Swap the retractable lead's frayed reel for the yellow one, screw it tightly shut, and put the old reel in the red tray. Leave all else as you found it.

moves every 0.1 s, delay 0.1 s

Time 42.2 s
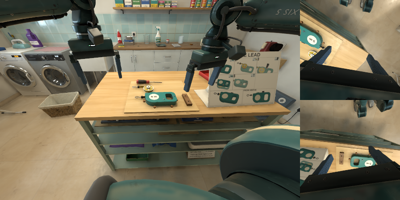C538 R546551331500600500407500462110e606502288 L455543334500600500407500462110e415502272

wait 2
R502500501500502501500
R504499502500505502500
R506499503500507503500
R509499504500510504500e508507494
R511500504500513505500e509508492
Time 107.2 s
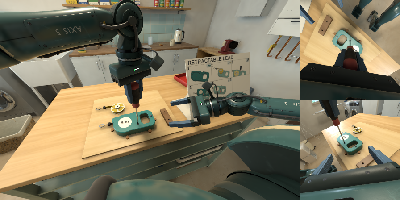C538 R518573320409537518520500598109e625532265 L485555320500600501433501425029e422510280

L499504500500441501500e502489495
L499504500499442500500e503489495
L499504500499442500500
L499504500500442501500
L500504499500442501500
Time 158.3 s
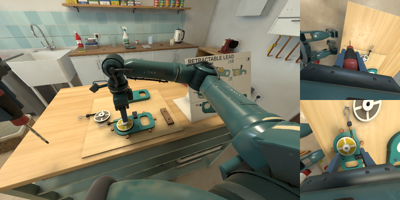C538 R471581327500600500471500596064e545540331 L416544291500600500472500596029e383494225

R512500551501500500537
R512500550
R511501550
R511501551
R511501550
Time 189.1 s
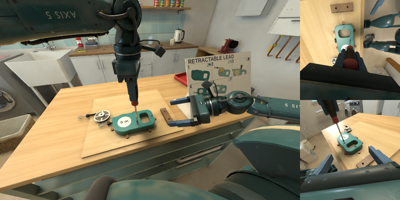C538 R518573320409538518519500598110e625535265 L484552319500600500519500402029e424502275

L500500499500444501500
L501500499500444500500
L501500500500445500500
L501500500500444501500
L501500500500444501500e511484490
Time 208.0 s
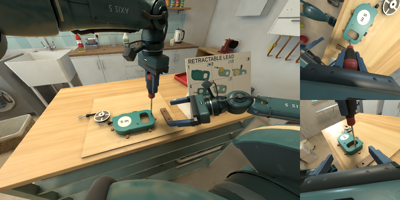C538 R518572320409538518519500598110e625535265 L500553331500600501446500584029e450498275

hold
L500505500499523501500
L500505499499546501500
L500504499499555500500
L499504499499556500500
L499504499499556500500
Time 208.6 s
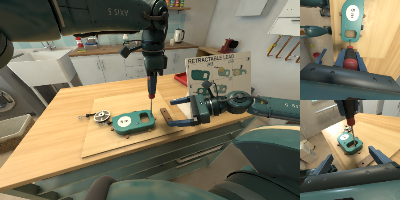C538 R518572320409538518519500598110e625535265 L500553331500600500508500600029e447501277

L499504499499556500500
L499504499499556500500
L499504499499556500500
L499504499499556500500
L499504499499556500500
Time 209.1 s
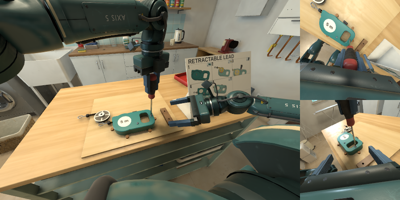C538 R518572320409538518519500598110e625535265 L500553331500600500585500553029e445505280

L499504499499556500500
L498504499499556500500
L498504500499556500500
L499504500499556500500
L499504501499556501500
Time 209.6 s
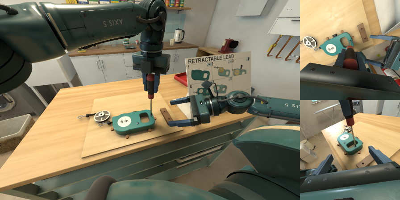C538 R518572320409538518519500598110e625535265 L499553330500600501588500453029e443509282

L499504501499556501500
L499504501499556500500
L499504501499556500500
L499504501499556500500
L500504501499556501500
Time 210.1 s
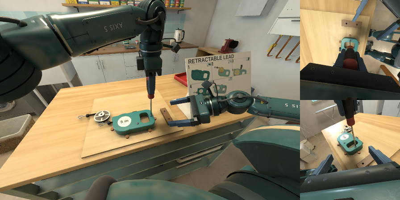C538 R518572320409538518519500598110e625535265 L499553331501600500504500400029e442513283

L500504501500556501500
L500504500500556500500
L500504501499557500500
L500504501499556501500
L501504500500556501500e501502501
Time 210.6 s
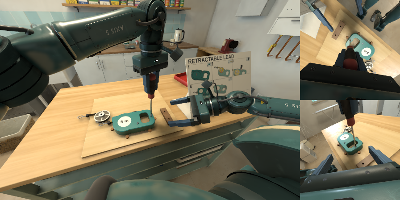C538 R518572320409538518519500598110e625535265 L499553331500600500410500456029e443516285

L500504500500552500500e499496499
L500504500499533500500e500495498
hold
L500504500
hold
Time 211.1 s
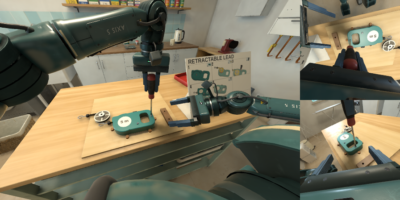C538 R518573320409538518519500598110e625535265 L499554331500600500401500514029e443515284

hold
L499499500499497500500
L499495500499490500500
L499494500500471501500
L499497500500453501500
L499499500500446500500
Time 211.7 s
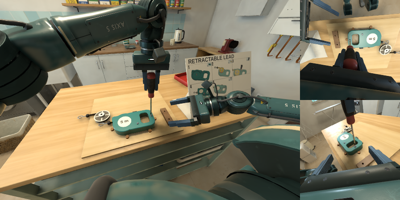C538 R518573320409538518519500598110e625535265 L499552331500600500400500493029e444513284

L499500500500445500500
L499500499500444500500
L500500499500444500500
L500500499501444500500
L499500499500444501500
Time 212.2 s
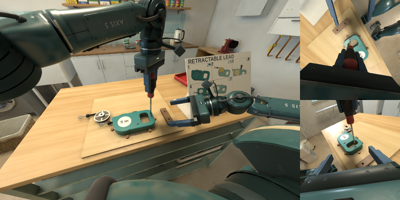C538 R518573320409538518519500598110e625535265 L499552331500600500465500406029e443510282

L499500499500444500500e501490496
L501499499500444500500
L500499499500444500500
L501500499500444500500
L500500500500444501500
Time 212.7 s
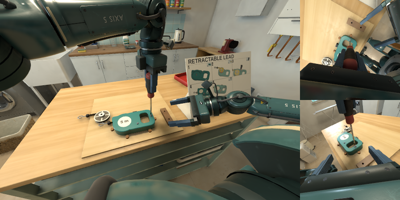C538 R518573320409538518519500598110e625535265 L499552331500600500555500417029e444507281

L501500499500444501500
L502500499501444500500
L501500500500444500500
L500499501500444500500e507490494
L501500500500444500500
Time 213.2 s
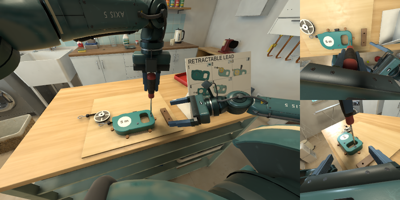C538 R518573320409538518519500598110e625535265 L499552330500600500600500507029e445503278

L501500500500444501500
L501500500500444501500
L501500501500444500500
L500500501500448500500
L500504501500468500500
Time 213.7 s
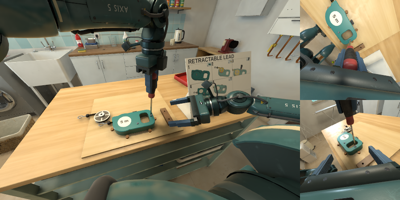C538 R518573320409538518519500598110e625535265 L500552331500600500543500590029e449498275

L500508500500488500500
hold
L500504499
hold
hold
L500504500500525500500
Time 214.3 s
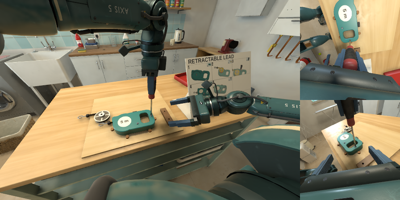C538 R518573320409538518519500598110e625535265 L500553331500600500514500599029e450498275

L500504499500548500500
L499504499499557500500
L499504500499558500500
L499504499499559500500
L499504499500558500500e494507505
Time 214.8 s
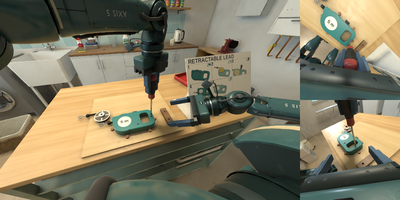C538 R518573320409538518519500598110e625535265 L500553331500600500579500561029e447501277

L498504499500558500500e495506505
L498504500499558500500
L498504501499558500500
L499504501499559500500
L499504500499558501500
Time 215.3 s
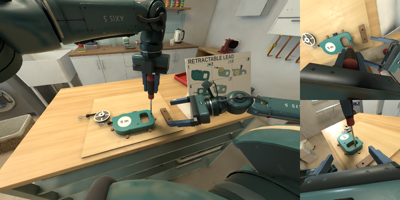C538 R518573320409538518519500598110e625535265 L499554331500600501592500460029e444505280

L499504500500558501500
L498504501499558500500
L498504501499558500500
L499504501499558501500
L500503501500558501500
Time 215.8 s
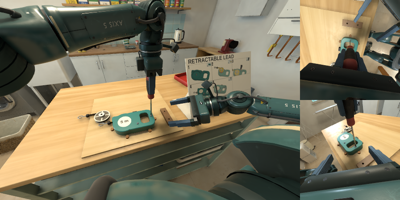C538 R518573320409538518519500598110e625535265 L499554331501600500509500400029e442510282

L500503501500558501500
L500504501500558500500
L500504501499559500500
L500504501499558501500e501505501
L500503501500558501500e501504501
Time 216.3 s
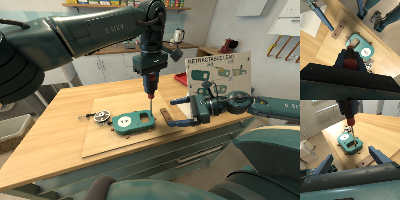C538 R518573320409538518519500598110e625535265 L499554331500600500417501445029e443514284

L500503500500553500500
L500498501500531500500
L499494501500503501500
L499494500500474501500
L499498499500454500500
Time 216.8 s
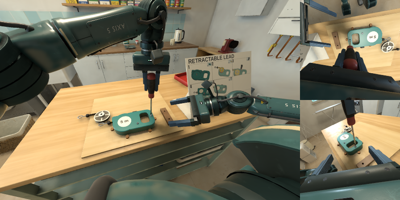C538 R518572320409538518519500598110e625535265 L499552331500600500400500507029e444514284

L499500500500446500500
L499499500500444500500
L500499499500444500500
L499500499500444500500
L499500499500444500500e499491496
